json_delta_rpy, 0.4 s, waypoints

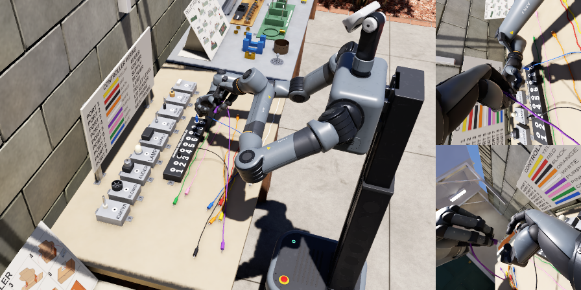R 568 6 212, -60 80 4, 78 58 23, 11, tips 17 27 108, 26 65 109, 6 44 75, -13 40 66. L 533 9 250, 42 33 -84, -60 80 1, 3, tips 17 -38 123, 24 -57 125, 6 -56 125, -14 -43 57. Base. Camera 111 1420 1361, 21 -72 -66, -95 -31 3

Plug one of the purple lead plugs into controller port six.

{"right": {"position": {"x": 9.5, "y": -11.4, "z": -1.8}, "grip": 0.10, "thumb": {"thumb_x": -0.1, "thumb_y": 0.4, "thumb_z": -0.1}, "index": {"index_x": 0.1, "index_y": 0.3, "index_z": -0.2}, "middle": {"middle_x": 0.0, "middle_y": 0.0, "middle_z": -0.1}, "ring": {"ring_x": -0.1, "ring_y": 0.0, "ring_z": 0.1}}, "left": {"position": {"x": -0.1, "y": -0.2, "z": -0.2}, "grip": 0.00, "thumb": {"thumb_x": 1.8, "thumb_y": -15.5, "thumb_z": -5.9}, "index": {"index_x": -1.0, "index_y": 8.7, "index_z": -3.1}, "middle": {"middle_x": 0.0, "middle_y": 8.9, "middle_z": -4.1}, "ring": {"ring_x": 0.1, "ring_y": 0.0, "ring_z": -0.1}}}
